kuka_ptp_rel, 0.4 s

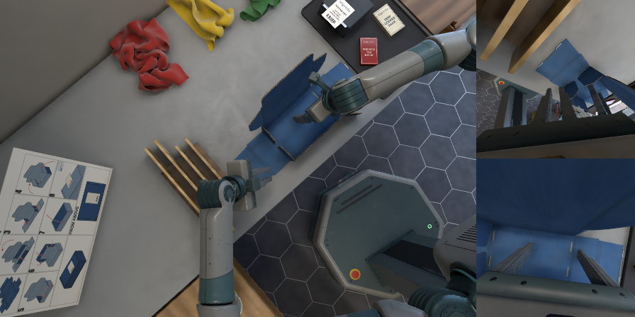R joints 79 2 -92 87 67 -84 74, 607 119 777, 21 4 -98, 20 -98 0, 114. L joints 80 75 -90 105 119 -70 85, 497 362 840, -7 -56 -82, 90 -39 19, 18. Torso joints 620. Base. Camera 492 464 1858, 9 -6 -99, -52 -85 0

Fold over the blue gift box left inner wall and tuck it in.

R: PTP_REL {A1 0.01, A2 -0.03, A3 -0.01, A4 0.03, A5 -0.01, A6 -0.04, A7 0.06}
R: GRIP(114.7)
L: PTP_REL {A1 2.14, A2 -3.69, A3 -0.18, A4 0.92, A5 -15.10, A6 -7.98, A7 -20.32}
L: GRIP(0.5)
